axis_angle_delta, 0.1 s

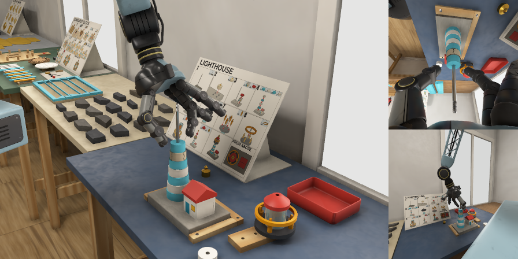R 465 -269 197, -11 -46 -88, 95 -30 4, 54, tips 0 -41 176, 30 124 157, 0 36 178, -30 125 156. Camera -281 -840 576, 76 53 -37, 57 -82 0

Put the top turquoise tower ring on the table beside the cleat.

position: 0.1 0.0 -0.2; rotation: 0.71 0.12 0.69 0.2; gripper: 5.2; thumb: 0.0 0.2 0.0; index: 0.0 0.1 0.0; middle: 0.0 0.0 0.0; ring: 0.0 -0.1 0.0
